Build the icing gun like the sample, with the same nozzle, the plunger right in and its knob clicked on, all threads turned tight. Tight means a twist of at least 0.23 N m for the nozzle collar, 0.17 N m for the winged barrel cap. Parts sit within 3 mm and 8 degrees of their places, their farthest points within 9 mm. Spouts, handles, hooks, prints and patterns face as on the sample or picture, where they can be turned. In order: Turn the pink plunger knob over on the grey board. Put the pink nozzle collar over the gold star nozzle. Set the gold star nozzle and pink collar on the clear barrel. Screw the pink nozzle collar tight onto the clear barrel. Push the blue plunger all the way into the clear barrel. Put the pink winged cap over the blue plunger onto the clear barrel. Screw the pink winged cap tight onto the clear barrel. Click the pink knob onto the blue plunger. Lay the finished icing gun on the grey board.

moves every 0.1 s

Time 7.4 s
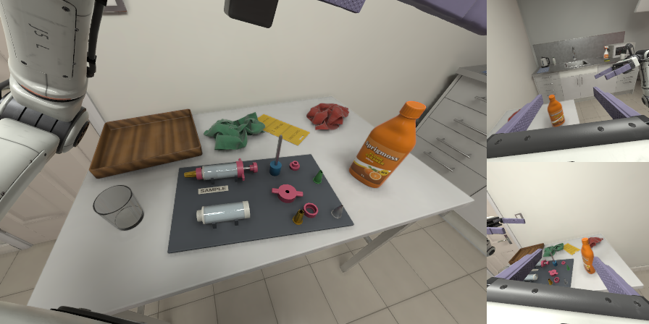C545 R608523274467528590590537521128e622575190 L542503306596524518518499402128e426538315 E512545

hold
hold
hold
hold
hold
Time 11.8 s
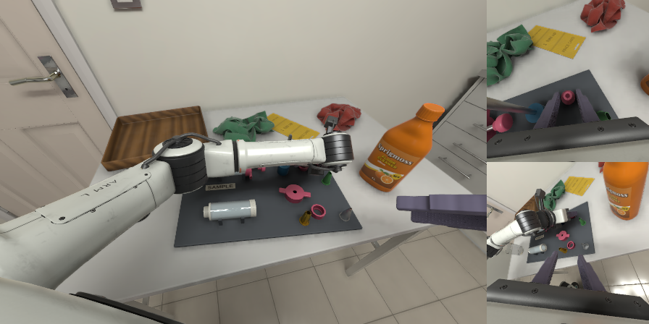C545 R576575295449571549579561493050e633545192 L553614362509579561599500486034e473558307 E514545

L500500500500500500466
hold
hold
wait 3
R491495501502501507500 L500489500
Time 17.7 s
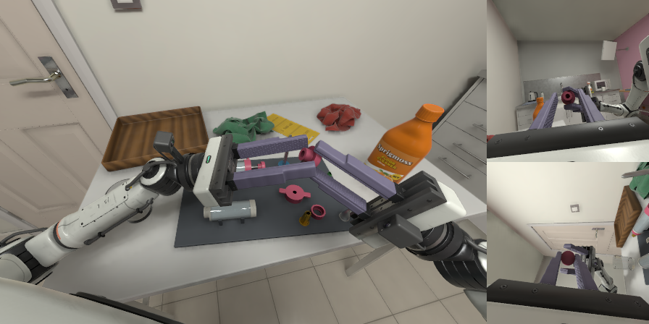C545 R526548303419467549464593503032e610593205 L527547303596472493493500400051e399591275 E514545

R504502497 L495501500
R514506492 L484505501
R522511493500502495500 L478511504499499504500
R526517503500506486500 L479519510498498514500
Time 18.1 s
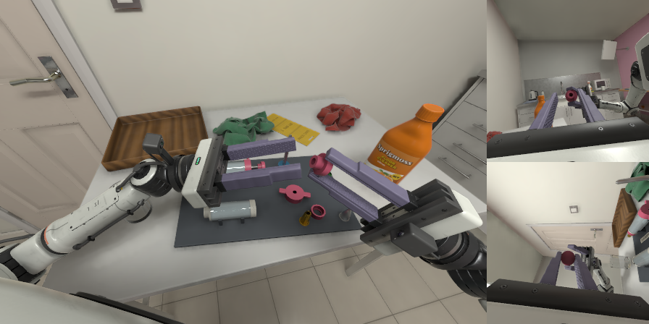C545 R532551301419470550467594503032e611591200 L521549304596474494494499400051e394590271 E514545

R526522516499510478500 L485526515498497523500
R525525526498512471500 L491530519497496529500e471439526
R524524530498511467500e542434517 L494530521496495531500e486449527
R523523528498509468500e529445521 L494527521497494530500e498463526
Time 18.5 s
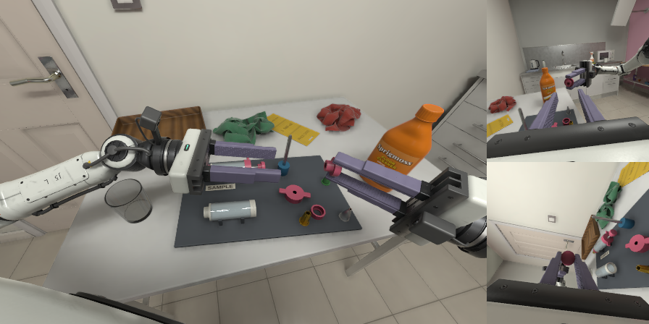C545 R542562311422505562509600503032e628569202 L516562311599515500501494400051e382567281 E514545

R523522527498507469500e516466523 L493526520497494529500
R524525526497505467500e507485529 L492528521496493530500
R526529526495504464500 L491530522496491533500
R525534523494503462500 L490530523497491533500
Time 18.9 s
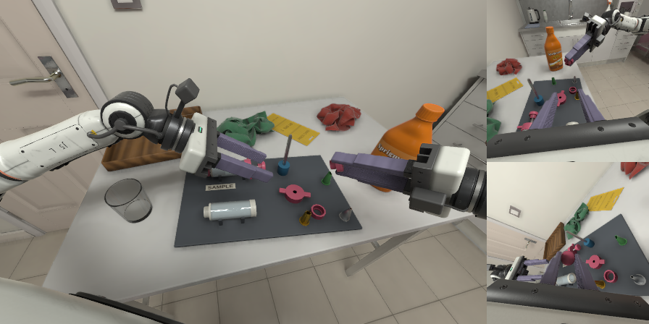C545 R553573322440544566557582497032e632560215 L513574320581558508515493401051e389557294 E514545

R523537519493501462500 L489527522498491532500
R519540513491499463500 L490521517499493526500
R516544508489497463500 L493515512499495519500
R514545504487495464500 L495509506499497511500
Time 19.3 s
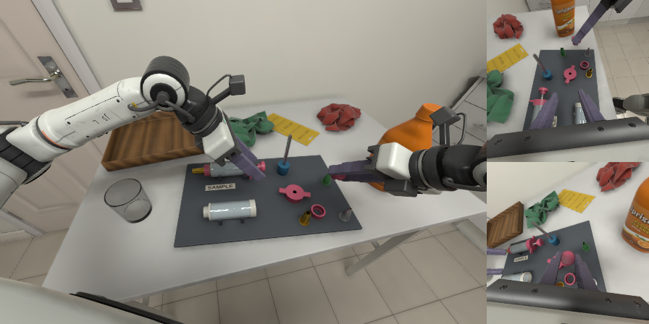C545 R561591329474578557592538490032e626563237 L509584328552585513527498404051e404552307 E514545

R512545502486494467500e478497547
R509541501489496477500e483497532
R506535500493498487500
R503528499497499495500
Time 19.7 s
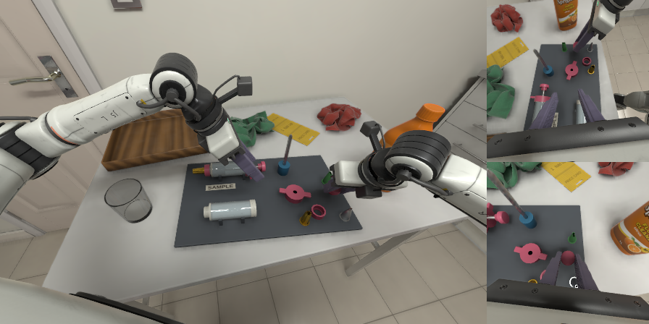C545 R566609330502590543600500493032e618563251 L508584329549586513528499404051e406551308 E514545

R500521499499499499519
R500511500
R500504500
hold
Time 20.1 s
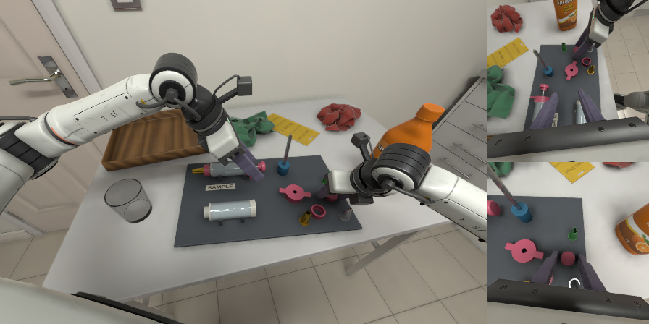C545 R566614330503591542600499494051e618566251 L508584328549586513528499404051e405551308 E514545

hold
hold
R499490495 L511503496500499501508
R499479489500500501500 L523507491500499502500
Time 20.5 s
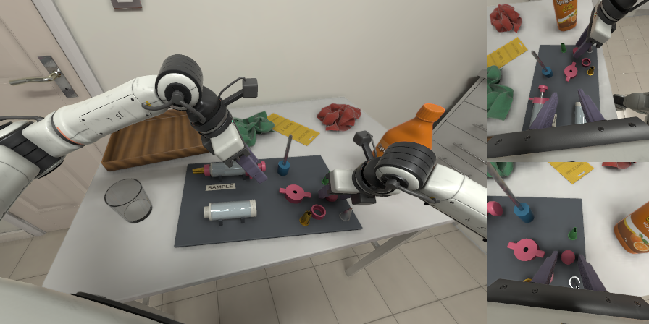C545 R565611328503591542600500494051e618565250 L512585327548587514529499404051e407551309 E514545

R502472483501501505500 L536510485500499503500
R505469477502501509500 L546512481499498503500
R508466470503501516500 L551514479499498504500
R511464464504501522500 L552515479500498504500
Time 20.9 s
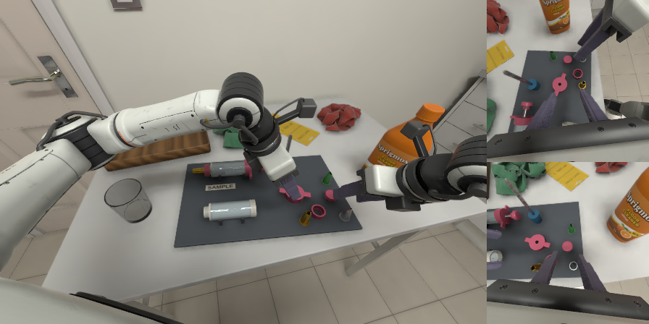C545 R568597316487588546598518493051e627560239 L532591319542590514531500405059e428552315 E514545

R513463461503501524500 L549517482500498503500
R512463461502500524500 L543520485500499502500
R510465465502500523500 L528521493
R509469470501500520500 L514519500
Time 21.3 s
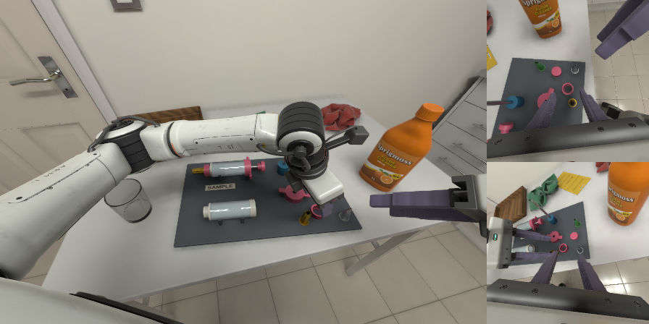C545 R573582300459577549586551493051e635542204 L548600314539591514533501405059e448555315 E514545

R507475478501500515500 L505512502
R506483487501500510500
R504492493500500505500
hold
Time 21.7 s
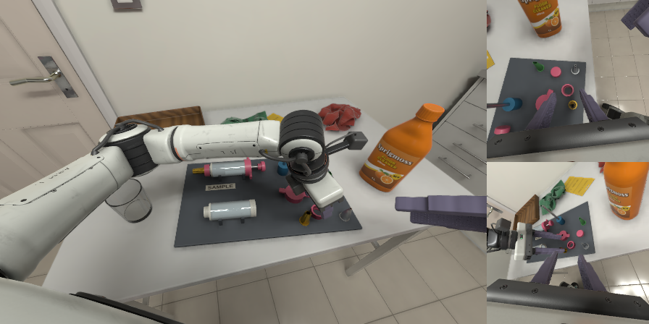C545 R575575295450571550579561493051e632528189 L549602314540591514532501405059e449556315 E514545

hold
hold
L503509502499499500500
L507518504
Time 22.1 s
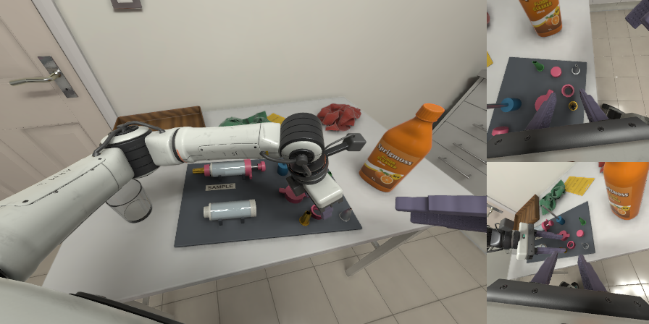C545 R575575295449571549579561493051e632528190 L550605315540591514533500406059e449557315 E514545

L509521504
L509520504
L507516503
L505511501
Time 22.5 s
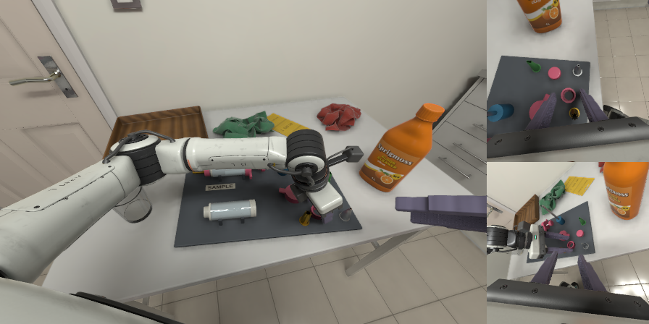C545 R575575295449571549579561493051e632528190 L553612317540591514533500406059e452561313 E514545

L503509501
L503507501
L502504501
hold
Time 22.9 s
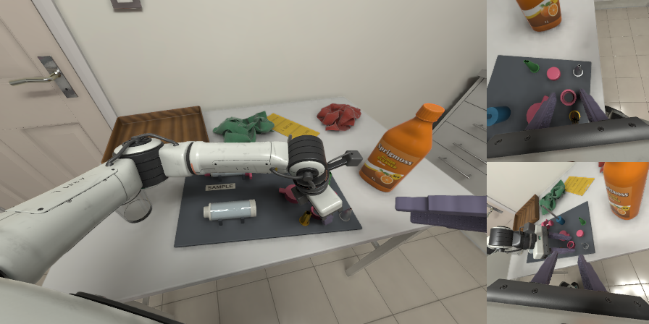C545 R575576295449571549579561493051e632528190 L554615317540591514533500406059e453562312 E514545

hold
L500500500500500500460
L500500500500500500460
L500500500500500500460
hold
L500500500500500500460
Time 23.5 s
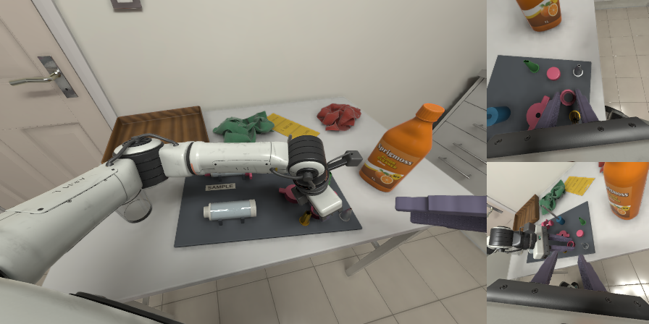C545 R575575295449571549579561493051e632528190 L554615317540591514533500406038e453562312 E514545

L500500500500500500490
L500500500500500500490
L500500500500500500490
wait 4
L500489500
L500477500500500499500
L500466500500501496500
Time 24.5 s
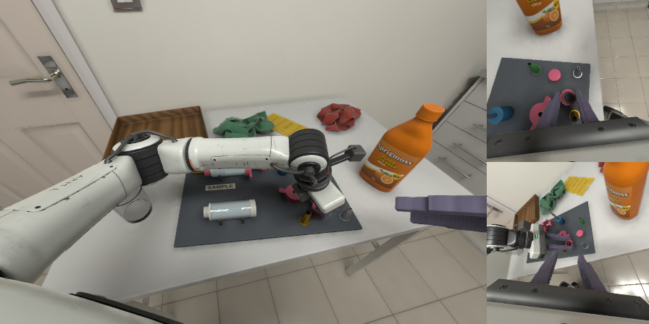C545 R575576295449571549579561493051e632528189 L554610317540590514533500406037e453560313 E514545

R498499501500500501504 L499460499500503491500
R491496502500498507500 L499452497501506482500
R482491504500495514500 L499446496502509473500
R471486506501493522500 L496445494502510469500
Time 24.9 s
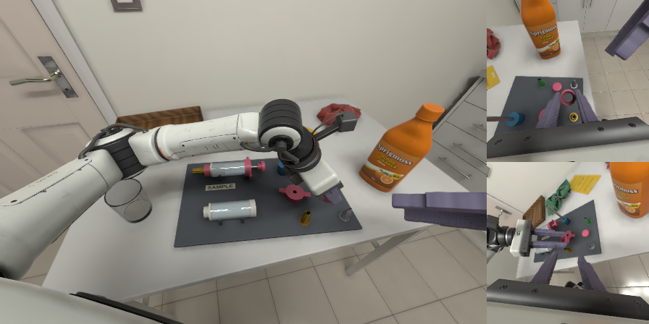C545 R571573296440565547572569496055e633530191 L554589316563576511524494403037e439559314 E514545

R464481507501491528500 L491445493502510468500
R462478508500489532500 L484448491503509467500
R461478508499487532500 L476453488504509467500
R463478507499487530500 L470461485504508469500e441517466
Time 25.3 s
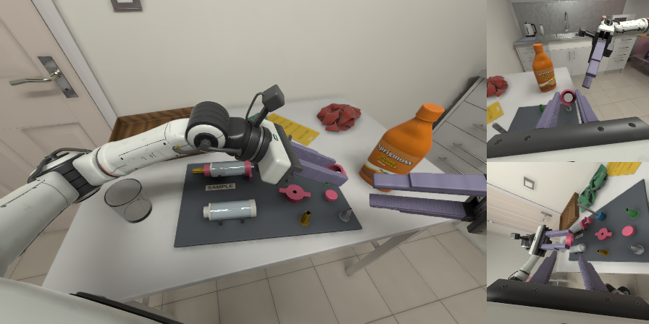C545 R555564299411530535533594505055e635543203 L547566311593537503506492401037e414568306 E514545

R467479506499488528500 L468467484504507471500
R469480505498488527500e492539536 L468470485503505473500e460519461
R471481505498487526500 L470473488503504475500e476532457
R475482505499488522500 L474477491503503479500
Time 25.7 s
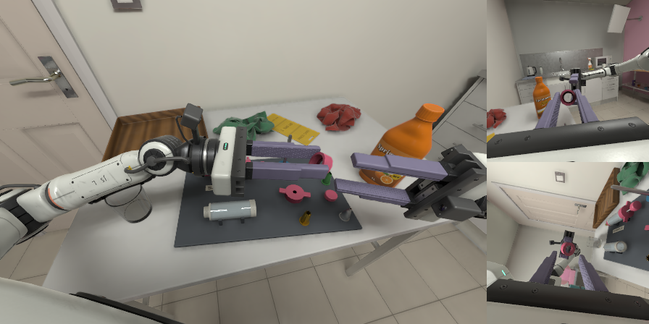C545 R541555301402490516491599505055e631561220 L532553305600498495495497400037e396577289 E514545

R481487503499491516500 L480483494502502484500
R489492501499495510500 L488490495501501490500
L495496498
hold
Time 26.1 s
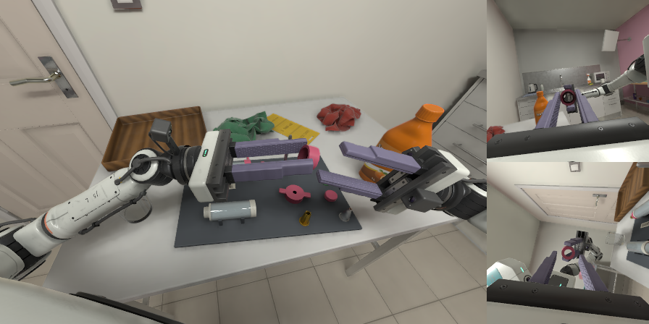C545 R535552302404474507474596502055e626569227 L526548303598482494494500400037e396587278 E514545

R500500500500500500500
hold
hold
R490498501500500499500
